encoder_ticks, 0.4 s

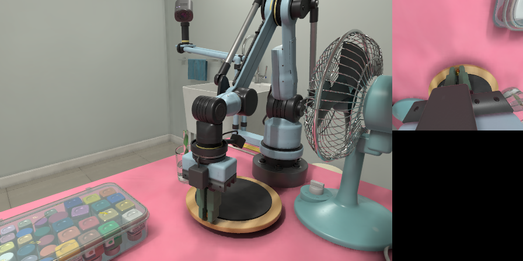R joints -8 16 138 0 90 -6, 331 45 50, 0 -1 -100, 24 -97 1, 11. Camera 633 367 365, -61 -73 -30, -76 65 -1
1957,2229,3622,2043,3074,1978,11

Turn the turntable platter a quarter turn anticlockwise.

1908,2220,3625,2044,3073,1871,0
